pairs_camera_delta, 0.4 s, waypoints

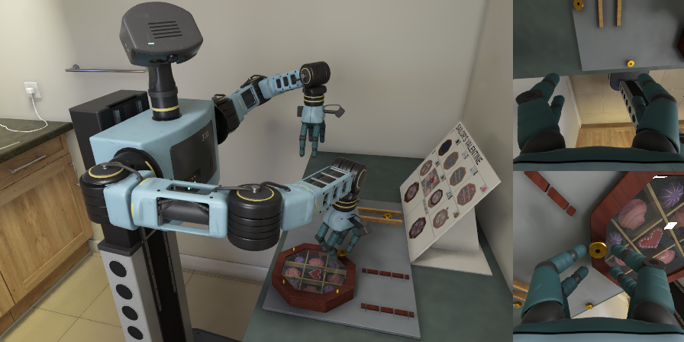R 208 197 933, 0 86 51, -87 25 -43, 32, tips 18 -24 131, 19 24 131, -19 24 131, -19 -24 131. L 176 -81 1135, 4 89 45, -35 43 -83, 106, tips 19 61 131, 19 -61 131, -19 -61 131, -19 61 131. Base. Camera 662, -4 -90 -44

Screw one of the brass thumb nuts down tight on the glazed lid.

R: position x=-10 y=+7 z=-12 rotation rx=-2.5 ry=-50.7 rz=-24.9 grip=+1 thumb thumb_x=+0 thumb_y=+0 thumb_z=+0 index index_x=+0 index_y=+0 index_z=+0 middle middle_x=+0 middle_y=-1 middle_z=+0 ring ring_x=+0 ring_y=+0 ring_z=+0 | L: position x=+1 y=+0 z=+1 rotation rx=+0.1 ry=-0.3 rz=-0.1 grip=+1 thumb thumb_x=+0 thumb_y=+0 thumb_z=+0 index index_x=+0 index_y=+0 index_z=+0 middle middle_x=+0 middle_y=+0 middle_z=+0 ring ring_x=+0 ring_y=+0 ring_z=+0 | base forward=+0 left=+0 turn_left=+0.0
